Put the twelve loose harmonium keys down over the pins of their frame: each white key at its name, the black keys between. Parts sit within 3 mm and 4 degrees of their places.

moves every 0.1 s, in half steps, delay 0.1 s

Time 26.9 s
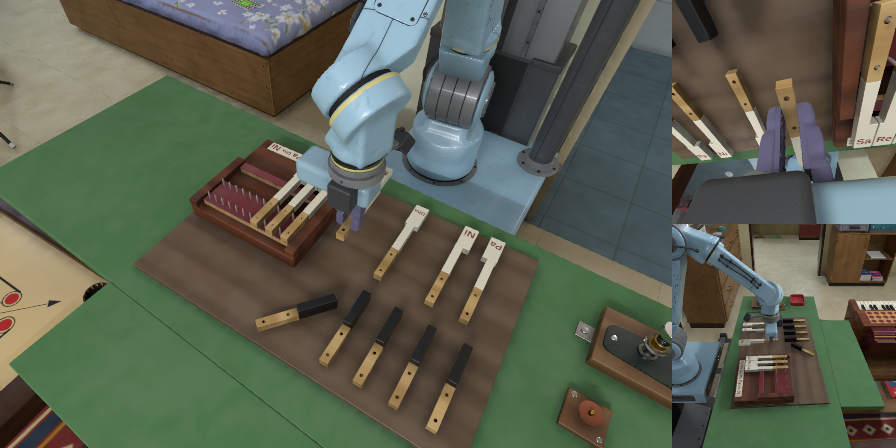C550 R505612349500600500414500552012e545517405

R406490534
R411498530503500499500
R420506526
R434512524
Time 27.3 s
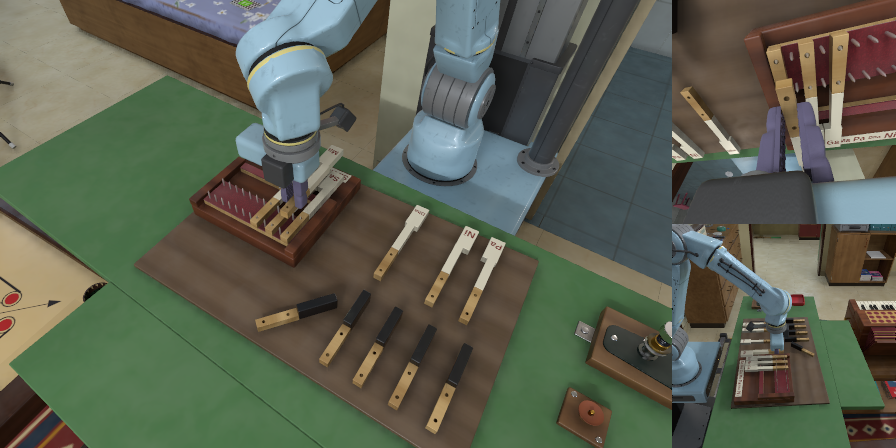C550 R486609356501600501414500551012e537519405

R452512519500500500500
R465508513
R480506506
R492502502502500501500
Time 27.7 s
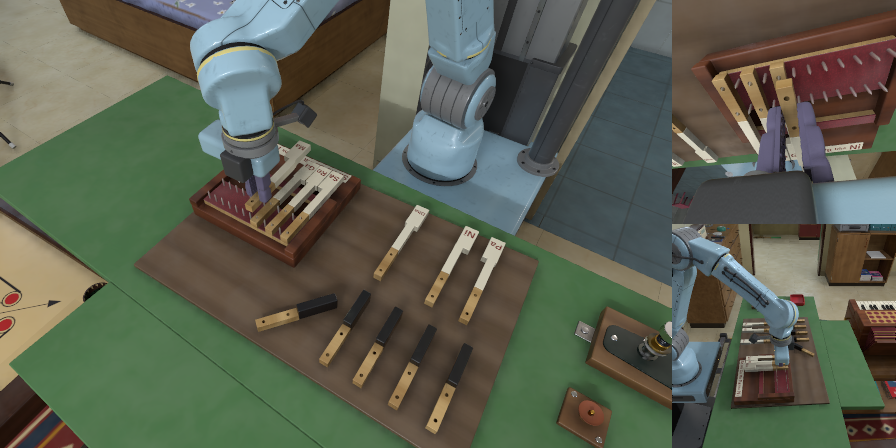C550 R474612360502600502414501551012e531521402

hold
R500500500
hold
hold
R500506500501500498500
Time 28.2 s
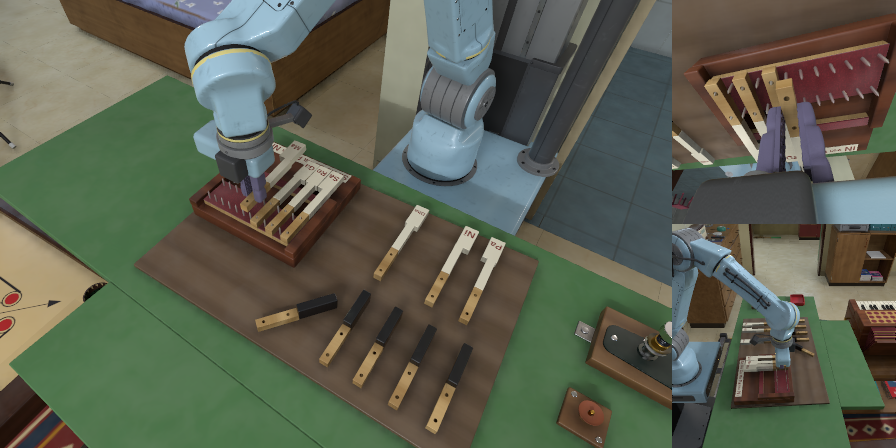C550 R473612360501600502414500551012e530521402

R500510500501502498500
R500512500
R500512500
R500512500
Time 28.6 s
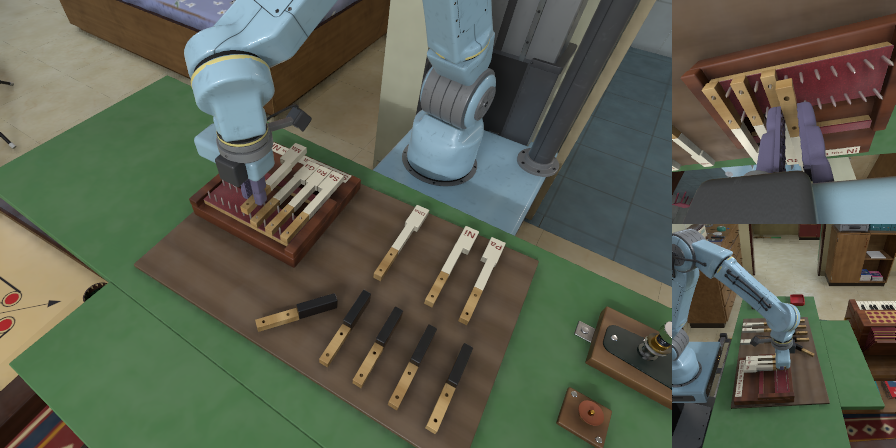C550 R473614360502600503415500552012e530522401

R500512500
R500510500
R500510500497500501500
R502508501
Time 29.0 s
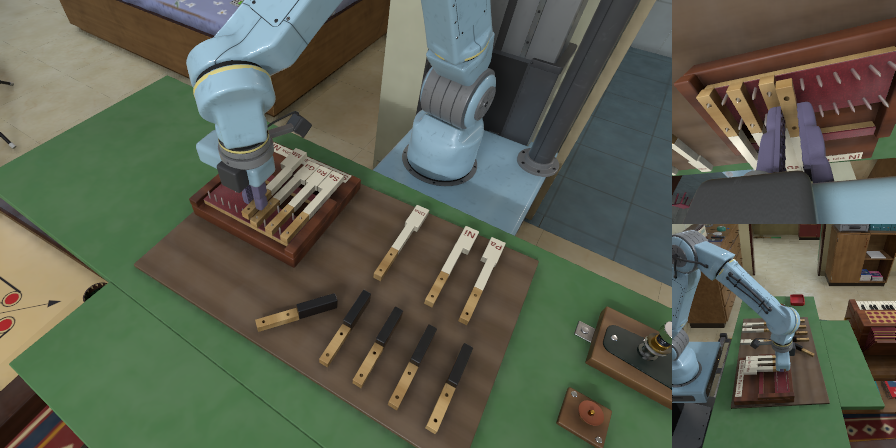C550 R473617360502600503415500552012e529523400

R502504501497500501500
R501502498
hold
hold
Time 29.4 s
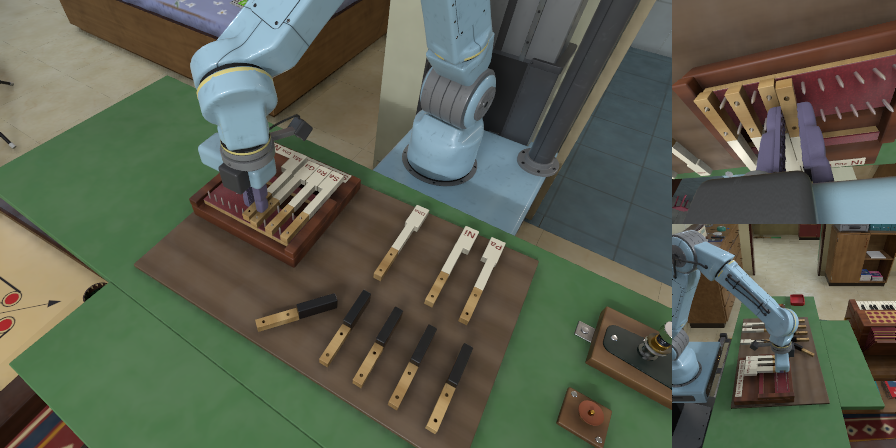C550 R473618360501600501415501552012e529522401

hold
R502500501499500502510
R503500499499500502506
hold
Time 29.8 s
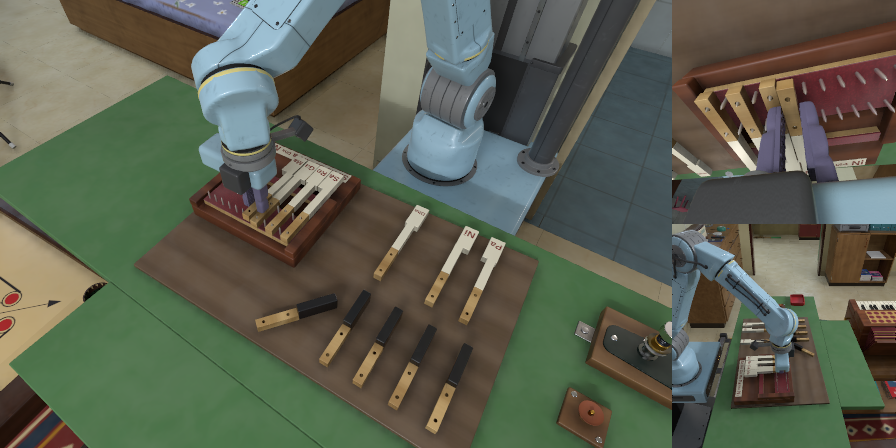C550 R473618360501600500415501552018e529522401

hold
hold
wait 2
R500480500
R503462499500500500506
